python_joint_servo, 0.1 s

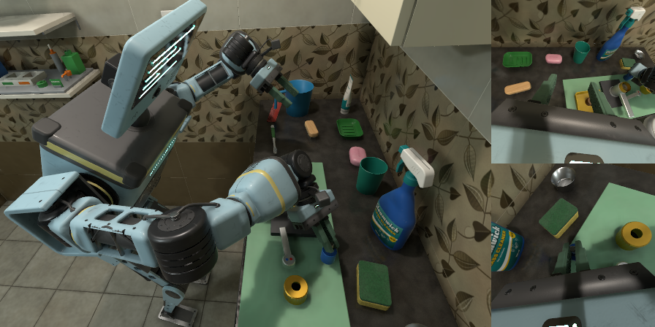R joints 139 15 -108 85 -114 93 110, 655 -146 76, 51 -46 -72, -67 -75 0, 10. L joints 131 56 -60 127 72 -89 -124, 517 222 260, 77 -16 -61, -20 -98 0, 60. Torso joints 332. Base. Camera 572 -519 662, -21 72 -67, 97 22 -7
right.servo_j([2.421, 0.266, -1.887, 1.476, -1.988, 1.626, 1.919])
right.gripper.move(0.010)
left.servo_j([2.291, 0.986, -1.045, 2.214, 1.264, -1.559, -2.165])
left.gripper.move(0.060)
torso.move(0.332)
base.move(0.000, 0.000, 0.000)

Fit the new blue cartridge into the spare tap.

right.servo_j([2.459, 0.277, -1.861, 1.479, -1.967, 1.639, 1.871])
right.gripper.move(0.000)
left.servo_j([2.291, 0.986, -1.044, 2.215, 1.265, -1.560, -2.165])
